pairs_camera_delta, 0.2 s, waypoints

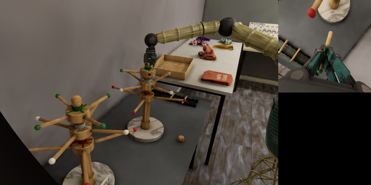R 68 -113 1323, -4 95 30, -99 -7 10, 10. Camera 756, 2 -88 -47

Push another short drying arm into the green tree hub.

position x=-11 y=-20 z=-55 rotation rx=+0.8 ry=-4.5 rz=-2.6 grip=-10
